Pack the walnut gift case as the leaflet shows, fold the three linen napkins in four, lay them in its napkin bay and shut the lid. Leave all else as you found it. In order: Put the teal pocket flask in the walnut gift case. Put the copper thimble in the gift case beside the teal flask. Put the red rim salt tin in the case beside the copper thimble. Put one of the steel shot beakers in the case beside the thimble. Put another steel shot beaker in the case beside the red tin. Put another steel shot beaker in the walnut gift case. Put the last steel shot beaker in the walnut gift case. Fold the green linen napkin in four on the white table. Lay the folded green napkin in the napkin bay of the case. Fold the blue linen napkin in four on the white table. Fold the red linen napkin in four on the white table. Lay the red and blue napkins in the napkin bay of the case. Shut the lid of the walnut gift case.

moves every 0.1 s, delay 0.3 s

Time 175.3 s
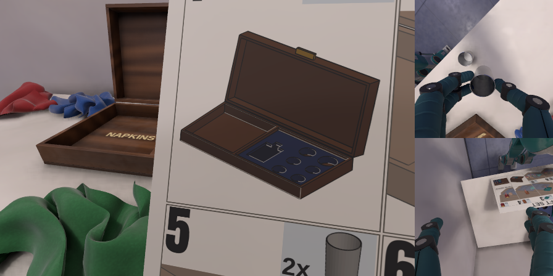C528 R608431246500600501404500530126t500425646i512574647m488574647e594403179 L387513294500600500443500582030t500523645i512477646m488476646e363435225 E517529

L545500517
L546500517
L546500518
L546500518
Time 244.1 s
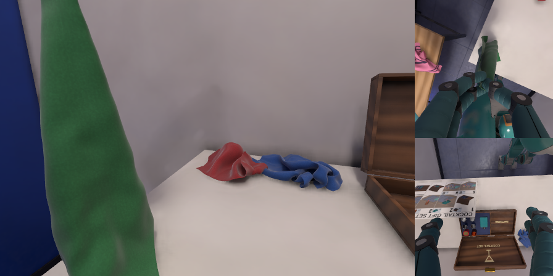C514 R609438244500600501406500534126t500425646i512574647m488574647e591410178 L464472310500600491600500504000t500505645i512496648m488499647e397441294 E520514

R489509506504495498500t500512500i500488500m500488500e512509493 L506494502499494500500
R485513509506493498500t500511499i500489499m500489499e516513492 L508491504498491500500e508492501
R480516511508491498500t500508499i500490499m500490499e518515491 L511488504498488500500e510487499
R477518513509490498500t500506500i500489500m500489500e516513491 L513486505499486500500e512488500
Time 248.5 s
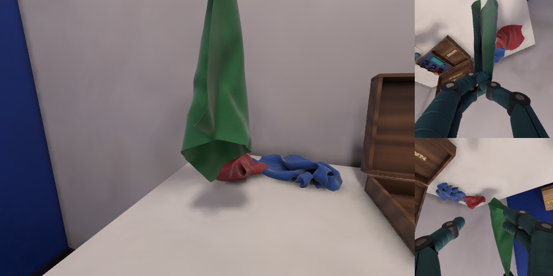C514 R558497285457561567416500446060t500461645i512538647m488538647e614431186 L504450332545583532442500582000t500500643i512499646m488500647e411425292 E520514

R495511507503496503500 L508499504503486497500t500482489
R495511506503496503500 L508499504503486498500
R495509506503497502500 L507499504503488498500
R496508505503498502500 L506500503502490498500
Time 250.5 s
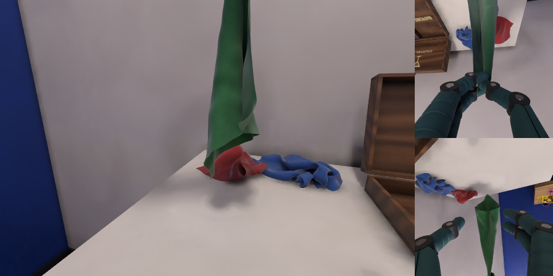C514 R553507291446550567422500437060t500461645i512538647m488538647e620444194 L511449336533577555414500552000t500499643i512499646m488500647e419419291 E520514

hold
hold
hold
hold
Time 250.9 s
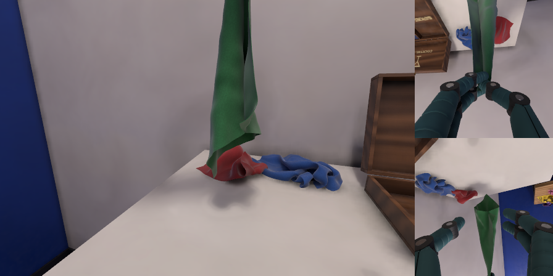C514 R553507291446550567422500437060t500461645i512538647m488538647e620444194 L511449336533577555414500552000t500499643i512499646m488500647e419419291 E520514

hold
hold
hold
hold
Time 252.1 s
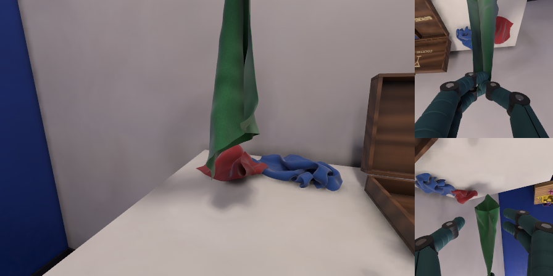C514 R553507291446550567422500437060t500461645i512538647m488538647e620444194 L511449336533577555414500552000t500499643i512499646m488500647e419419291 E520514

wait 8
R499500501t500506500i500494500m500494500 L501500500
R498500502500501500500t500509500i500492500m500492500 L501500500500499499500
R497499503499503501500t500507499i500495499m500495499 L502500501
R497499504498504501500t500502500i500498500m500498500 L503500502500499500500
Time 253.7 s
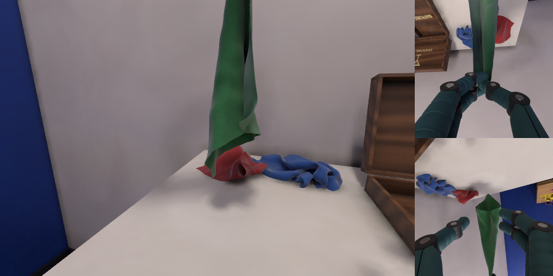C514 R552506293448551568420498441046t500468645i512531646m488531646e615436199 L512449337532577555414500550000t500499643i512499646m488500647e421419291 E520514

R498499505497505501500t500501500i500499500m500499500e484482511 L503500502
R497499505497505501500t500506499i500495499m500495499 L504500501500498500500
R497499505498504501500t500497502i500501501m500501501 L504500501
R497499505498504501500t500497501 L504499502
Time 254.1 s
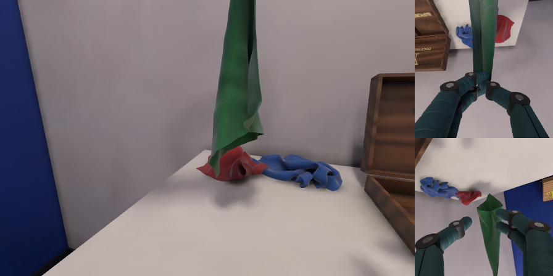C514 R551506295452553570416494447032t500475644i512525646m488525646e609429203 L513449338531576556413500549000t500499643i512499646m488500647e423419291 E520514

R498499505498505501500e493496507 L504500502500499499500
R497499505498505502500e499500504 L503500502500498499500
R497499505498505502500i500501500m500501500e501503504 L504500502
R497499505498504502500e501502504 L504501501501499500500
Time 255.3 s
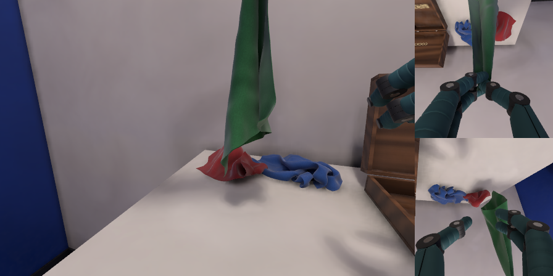C514 R547505302463557574407484466036t500473645i512526647m488526647e605427210 L518449340529576558410500544000t500499643i512499646m488500647e429417291 E520514

R497498505499505503500e502505504 L504498502501499499500
R498500505499505502500e503507505 L504501502
R497499505499505502500e504509505 L503500502500498500500
R497497505499505503500e503507504 L504498501
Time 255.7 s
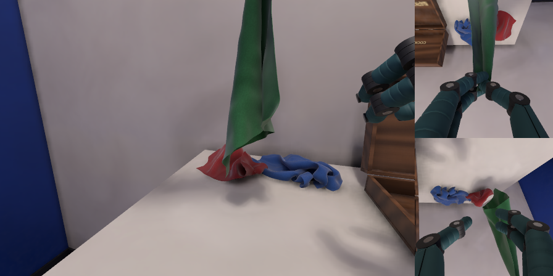C514 R546504304466557575406480473036t500473645i512526647m488526647e606430212 L520449340528576559409500542000t500499643i512499646m488500647e431417292 E520514

R498500505499505503500e504509505 L504501501500499500500
R498499506499505503500e504510505 L504500501501499500500
R498498506499505503500e504511505 L503499502501498500500
R497500505499504503500e505513506 L503501502
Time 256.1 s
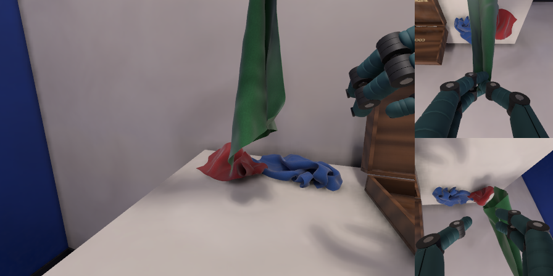C514 R545504306470557576405476481036t500473645i512526647m488526647e607433214 L521449341526576560409500541000t500499643i512499646m488500647e434417292 E520514

R497500505499504502500e506516506 L504501502500499500500
R498499505499505502500e507519506 L504500501500499499500
R499498504500505503500e506517504 L504499501500498499500
R499500503500504503500e505515504 L504501502
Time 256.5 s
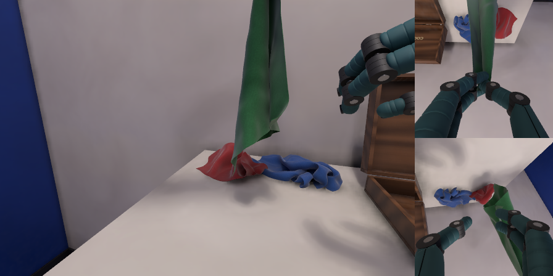C514 R544504308473557577405472488036t500473645i512526647m488526647e609439217 L523450342525575561408500539000t500499643i512499646m488499647e436417292 E520514

L504499502501499500500
R500500501500501501500 L503501501500499500500
L502500501500499500500
L501499500
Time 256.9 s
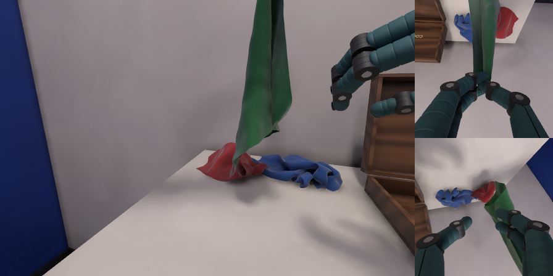C514 R543504310476557578405468494036t500473645i512526647m488526647e611444218 L525449343525575561407500537000t500499643i512499646m488499647e438417292 E520514

hold
hold
hold
hold
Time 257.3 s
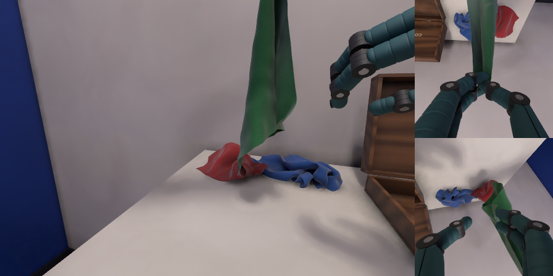C514 R543504310476557579406467494036t500473645i512526647m488526647e611444218 L525449343524575562407500536000t500499643i512499646m488499647e439417292 E520514

hold
hold
hold
hold
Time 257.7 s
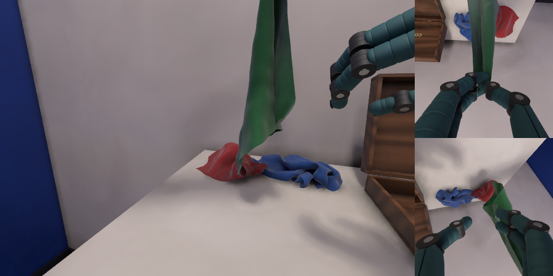C514 R543504310476557579406467494036t500473645i512526647m488526647e612444218 L525449343524575562407500536000t500499643i512499646m488499647e439417292 E520514

hold
hold
hold
hold
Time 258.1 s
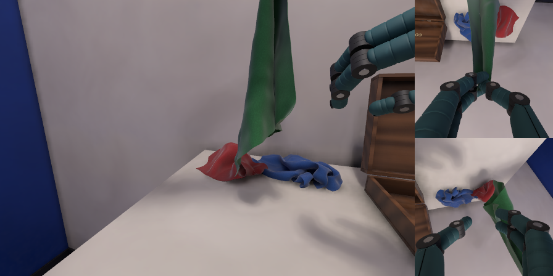C514 R543504310476557579406467494036t500473645i512526647m488526647e611444218 L525449343524575562407500536000t500499643i512499646m488499647e439417292 E520514

hold
hold
hold
hold
hold
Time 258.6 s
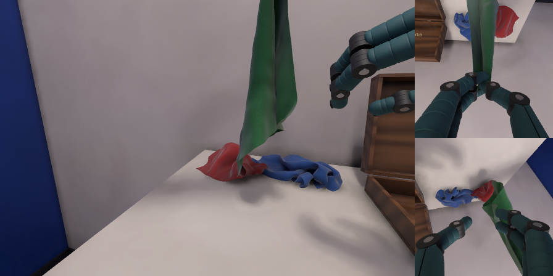C514 R543504310476557579406467494036t500473645i512526647m488526647e611444218 L525449343524575562407500536000t500499643i512499646m488499647e439417292 E520514

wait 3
R501500500
R503500499
R506500498499501500500
R509500497499502499500e501494494
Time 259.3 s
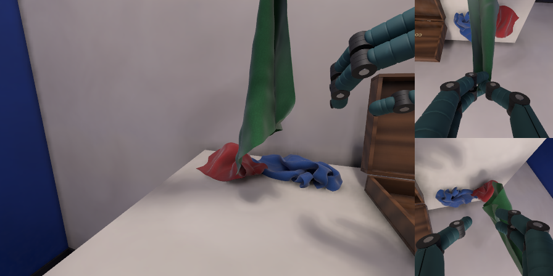C514 R543504310476557579406467494036t500473645i512526647m488526647e612444218 L525449343524575562407500536000t500499643i512499646m488499647e439417292 E520514

R512500496499502499500e500491492
R516501495499502499500e501489488
R520500494498503500500e501488485
R524499492498504500500e501486482
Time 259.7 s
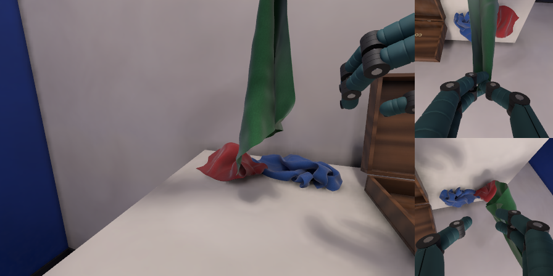C514 R547504309478558578405468497036t500473645i512526647m488526647e612442216 L525449343524575562407500536000t500499643i512499646m488499647e439417292 E520514

R526499490498505501500e502488480
R528498489498505502500e502488477
R529496488498506503500e502489475
R530497486498507505500e502491474
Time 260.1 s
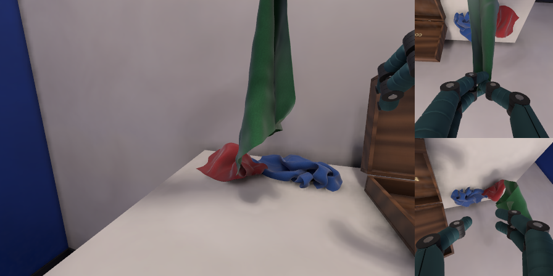C514 R557504305482560578405468503036t500473645i512526647m488526647e613437208 L525450343524575562407500536000t500499643i512499646m488499647e439417292 E520514

R529497484498507507500e504493471
R527496484499507508500e504495471
R525497484500507510500e504499471 Le500497498
R521498484500507511500e504501471
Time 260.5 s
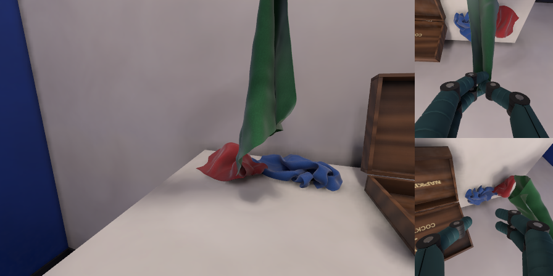C514 R570502299485561578409461513036t500473645i512526647m488526647e614433196 L525449343524575562407500536000t500499643i512499646m488499647e439417292 E520514

R517500484499506513500e506508473
R512497485501505515500e505509473
R507500486501505516500
R503501487501504516500
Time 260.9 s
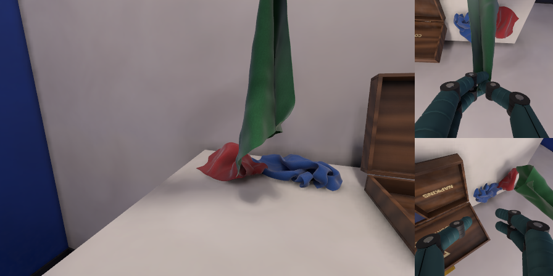C514 R580500293483558580418447522036t500473645i512526647m488526647e616434183 L525449343524575562407500536000t500499643i512499646m488499647e439416291 E520514

R499501489501502517500e506516482
R495501491501501517500
R491500493501500516500
R489501495501500516500
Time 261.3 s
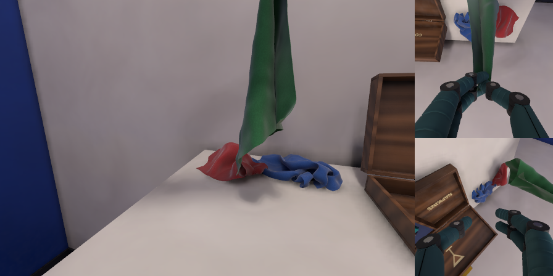C514 R582500287475551582435428525036t500473645i512526647m488526647e620441174 L525449343524575562407500536000t500499643i512499646m488499647e439416291 E520514

R488500496501499515500
R487500496501498514500
R487499497501498512500
R488500497501498510500
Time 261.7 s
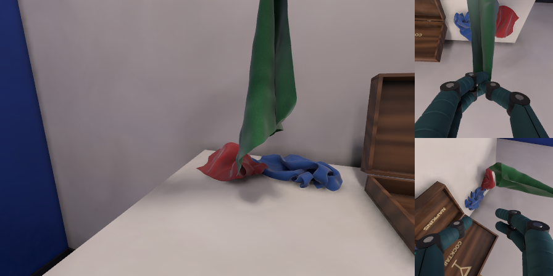C514 R577500284463542583454414523036t500473645i512526647m488526647e622448171 L525449343524575562407500536000t500499643i512499646m488499647e439416291 E520514

R489499498500498509500
R492499499500498507500
R494499500500499505500
R496500500
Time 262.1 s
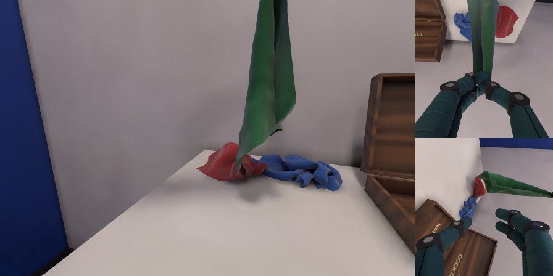C514 R572500283455535582468408521036t500473645i512526647m488526647e624454170 L525449343524575562407500536000t500499643i512499646m488499647e439416291 E520514

hold
hold
hold
hold
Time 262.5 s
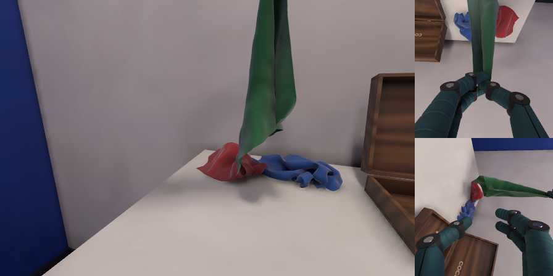C514 R570500283453533582472406521036t500473645i512526647m488526647e625456170 L525449343524575562407500536000t500499643i512499646m488499647e439416291 E520514

R500501501
R501502503
R501502505500501500500
R501503506
R501504508499502499500
R500504510499502499500
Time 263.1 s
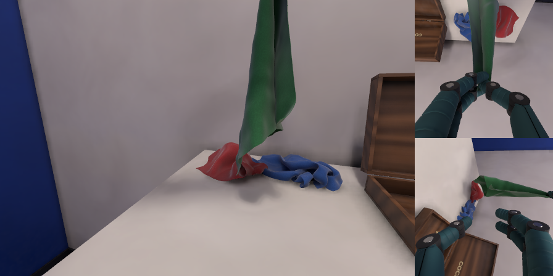C514 R570500284453533582472406521036t500473645i512526647m488526647e626458171 L525449343524575562407500536000t500499643i512499646m488499647e439416291 E520514

R498505512499502499500
R496506514498501498500
R493507516498501497500e506518520
R489507517498501497500e505518524
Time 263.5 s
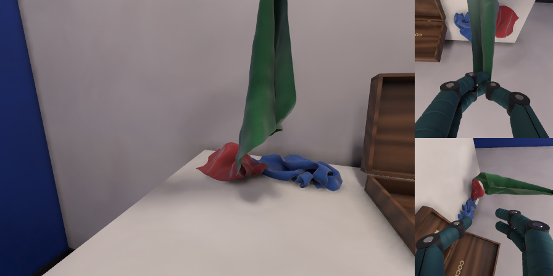C514 R570502288456534583472407523036t500473645i512526647m488526647e628464175 L525449343524575562407500536000t500499643i512499646m488499647e439416291 E520514

R485507518498500496500e504517529
R482506519498499495500e502514534
R479507519497499494500e501511537
R477505519498498492500e498507540
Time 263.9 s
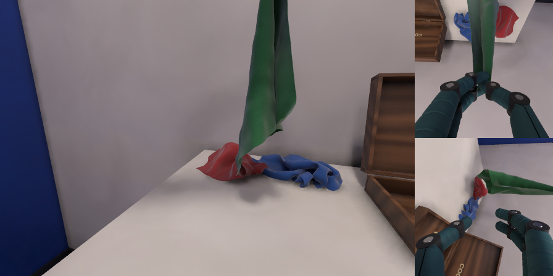C514 R567505295458538583469409526036t500473645i512526647m488526647e630472185 L525449343524575562407500536000t500499643i512499646m488499647e439416291 E520514

R474504518498498491500e495503543
R473504517498498490500e493499544
R472502516499498488500e491493544
R473502515500498487500e487489544
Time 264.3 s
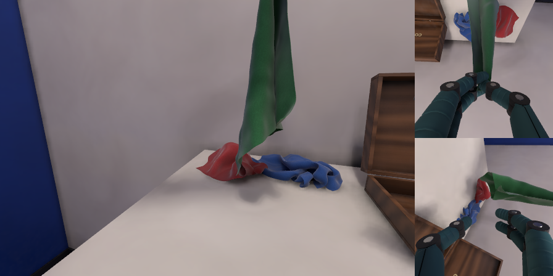C514 R558508303460545580459413528036t500473645i512526647m488526647e629476203 L525449343524575562407500536000t500499643i512499646m488499647e439416291 E520514

R475499514501498486500e485485542
R477498512501498485500e483482539
R479497510502498485500e482480536
R482495509503499486500e481478531
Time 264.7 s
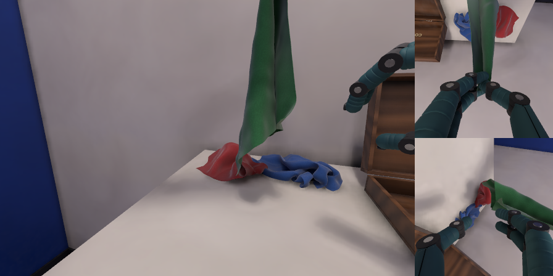C514 R546509310467552579443422527036t500473645i512526647m488526647e624471221 L525449343524575562407500536000t500499643i512499646m488499647e439416291 E520514

R485496508503500486500e481479528
R488493507504500487500e481479523
R490494506504500488500e483481519
R492494505504500490500e484483516
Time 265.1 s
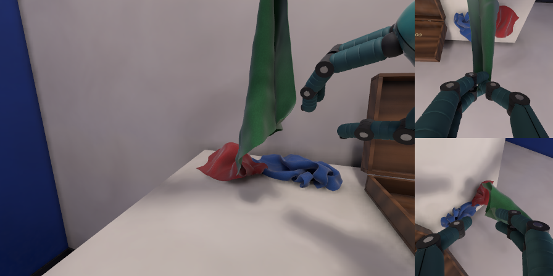C514 R538508314477556580427436524036t500473645i512526647m488526647e615462236 L525449343524575562407500536000t500499643i512499646m488499647e439416291 E520514

R494494504503500492500e486485512
R496495503502500494500e489489509
R498496502502501496500e492492506
R499499501501501497500
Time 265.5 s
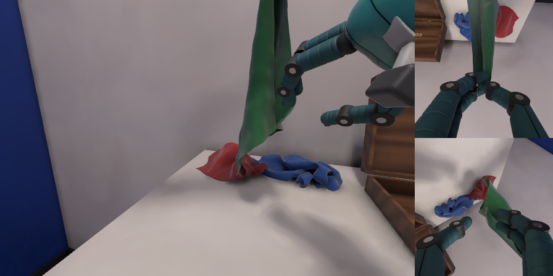C514 R534505317486554583417448520036t500473645i512526647m488526647e609455242 L525449343524575562407500536000t500499643i512499646m488499647e439416291 E520514

hold
hold
hold
hold
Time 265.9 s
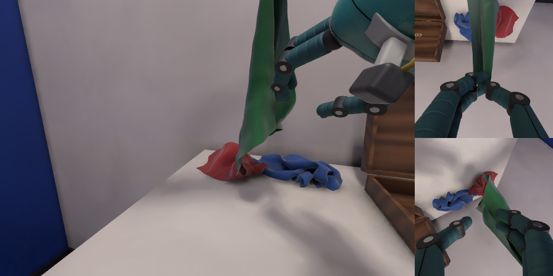C514 R533503318490553584414452520036t500473645i512526647m488526647e606452244 L525449343524575562407500536000t500499643i512499646m488499647e439416291 E520514

R500502503
R500504506
R501506509
R501507512
R500508514
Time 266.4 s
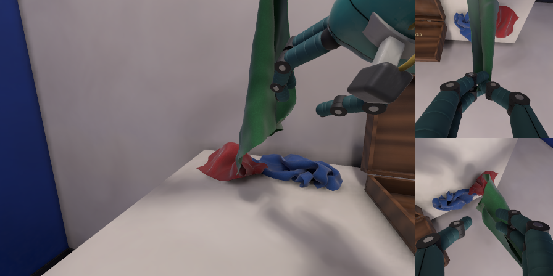C514 R533504319490553584414452520036t500473645i512526647m488526647e606453245 L525449343524575562407500536000t500499643i512499646m488499647e439416291 E520514

R500509514
R499509514
R499508513
R499506511
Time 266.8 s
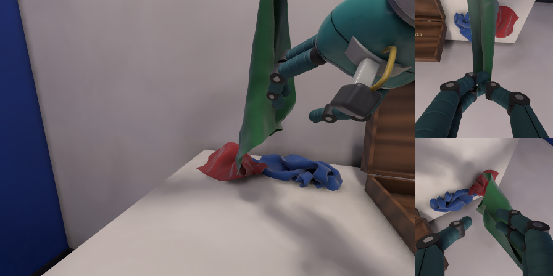C514 R534507324490553584414452520036t500473645i512526647m488526647e605456247 L525449343524575562407500536000t500499643i512499646m488499647e439416291 E520514

R499504507
R499502504
hold
hold
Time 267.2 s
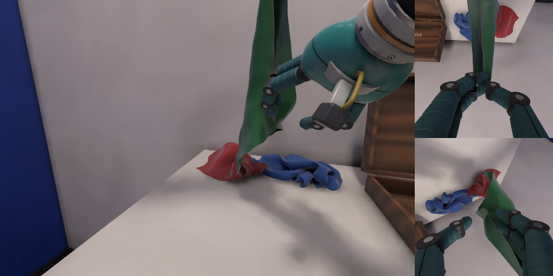C514 R533510329490553584414452520036t500473645i512526647m488526647e603459249 L525449343524575562407500536000t500499643i512499646m488499647e439416291 E520514

hold
R500501501t500505500i500494500m500494500
R499503503
R499504504t500505500i500494500m500494500
R499503504i500497499m500497499
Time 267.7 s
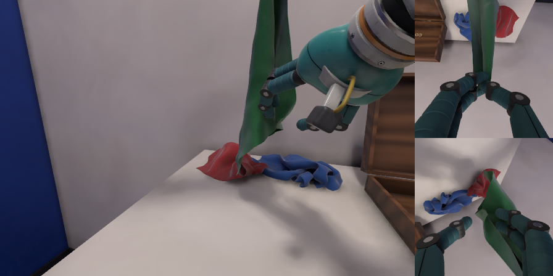C514 R533510330490553584414452520034t500474645i512525647m488525647e603459250 L525449343524575562407500536000t500499643i512499646m488499647e439416291 E520514

R499502502t500509498i500493498m500493498
Rt500503499i500497499m500497499
Rt500500501i500501501m500501501
Rt500497501i500503501m500503501
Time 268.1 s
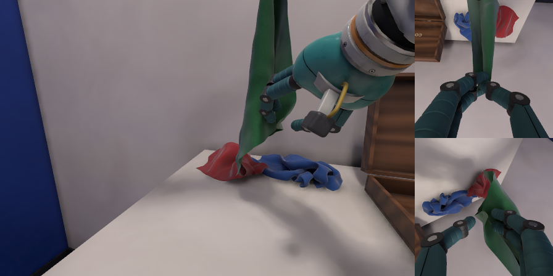C514 R533512331490553584414452520021t500480645i512518646m488518646e602460251 L525449343524575562407500536000t500499643i512499646m488499647e439416291 E520514

Rt500502501i500498501m500498501
Rt500505500i500495500m500495500
hold
Rt500505500i500495500m500495500
Rt500505500i500495500m500495500
Rt500505500i500495500m500495500
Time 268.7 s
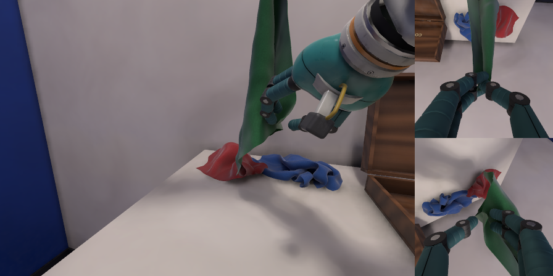C514 R533512331490553584414452520014t500484646i512515647m488515647e602460251 L525449343524575562407500536000t500499643i512499646m488499647e439416291 E520514

Rt500505500i500495500m500495500
Rt500505500i500495500m500495500
Rt500505500i500495500m500495500
Rt500505500i500494500m500494500
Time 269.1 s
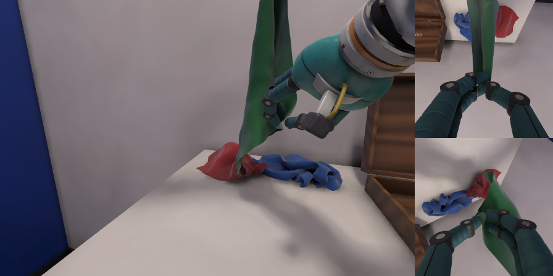C514 R533512331490553584414452520003t500490645i512509647m488509647e602460251 L525449343524575562407500536000t500499643i512499646m488499647e439416291 E520514

Rt500506500i500494500m500494500
Rt500507497i500495497m500494497
Rt500517491i500487493m500485493
Rt500526485i500480490m500478489
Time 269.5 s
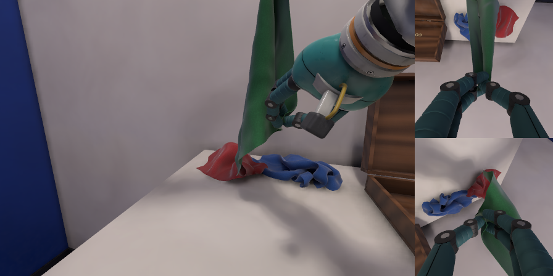C514 R533512331490553584414452520000t500493647i512505648m488506648e602460251 L525449343524575562407500536000t500499643i512499646m488499647e439416291 E520514

Rt500527484i500480490m500476488
Ri500483491
hold
hold
